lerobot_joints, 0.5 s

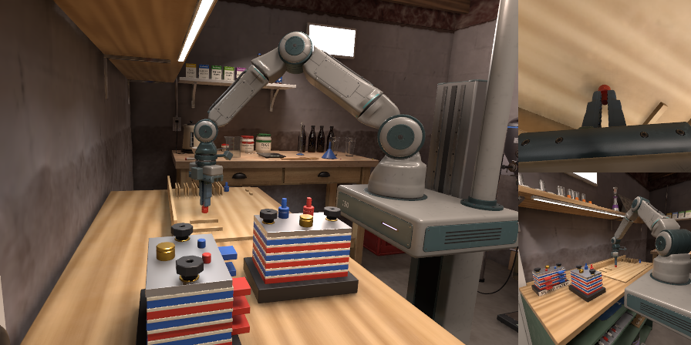R joints 40 48 19 93 -22 42 136, 557 -256 905, 0 -1 -100, -54 84 -1, 8. Torso joints 590. Base. Camera 680 757 1180, -28 -95 -17, -96 27 4
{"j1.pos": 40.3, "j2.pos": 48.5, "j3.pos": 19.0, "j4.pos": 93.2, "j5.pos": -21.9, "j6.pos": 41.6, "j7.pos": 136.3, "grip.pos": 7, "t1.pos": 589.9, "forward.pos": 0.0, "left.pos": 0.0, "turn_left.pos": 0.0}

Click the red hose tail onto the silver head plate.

{"j1.pos": 37.6, "j2.pos": 44.9, "j3.pos": 21.9, "j4.pos": 96.0, "j5.pos": -23.0, "j6.pos": 43.1, "j7.pos": 137.0, "grip.pos": 0, "t1.pos": 589.4, "forward.pos": 0.0, "left.pos": 0.0, "turn_left.pos": 0.0}
